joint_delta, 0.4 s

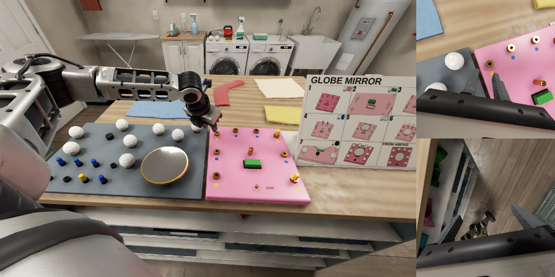R joints 124 110 -118 137 -103 95 -122, 273 -402 1016, 15 -8 -98, -50 -87 0, 110. L joints 89 58 -98 108 66 -64 51, 514 244 990, 45 -5 -89, -11 -99 0, 30. Torso joints 471. Base. Head 28 43. Camera 113 39 1349, 65 34 -68, 47 -88 0

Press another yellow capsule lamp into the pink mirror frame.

R500500500500500500500500 L490640509595473443609500 B500500500
